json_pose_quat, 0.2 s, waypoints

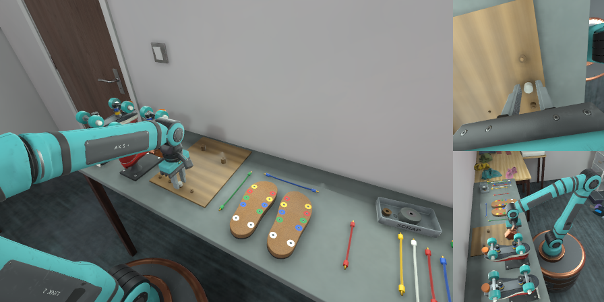R 406 -45 831, 0 0 -100, -99 15 0, 30. Camera -88 -463 1413, 74 33 -59, 37 -93 -5
{"arm": {"position": [0.406, -0.045, 0.831], "rotation": [0.000, 0.652, -0.758, -0.002], "gripper": 0.030}}

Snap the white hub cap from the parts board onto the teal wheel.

{"arm": {"position": [0.406, -0.045, 0.829], "rotation": [0.000, 0.652, -0.758, -0.001]}}
